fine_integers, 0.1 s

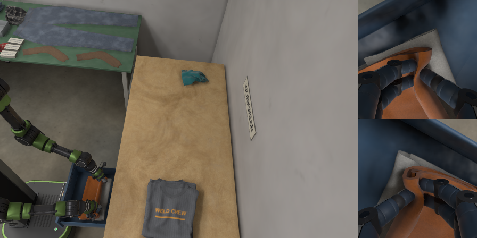R 510 -121 716, 11 0 -99, -85 -52 -9, 3, tips 0 -10 145, 12 10 145, -12 10 146. L 514 90 717, 11 0 -99, 83 -54 9, 2, tips 0 11 145, 12 -9 146, -12 -8 146. Base. Camera 859 -561 2432, 8 57 -82, 99 1 10
51040,-12060,71643,-26870,15174,-1476,311,0,-1036,14499,1152,962,14549,-1151,1007,14632,51429,8989,71746,27112,14742,1491,241,0,1121,14491,1152,-857,14584,-1152,-802,14620,0,0,0

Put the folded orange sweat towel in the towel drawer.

51492,-12109,71768,-26860,15186,-1474,3023,0,-2701,14537,1152,2631,14693,-1151,2610,14666,51807,9036,71825,27077,14807,1486,3005,0,2676,14528,1152,-2629,14628,-1152,-2617,14661,-1,-6,-1
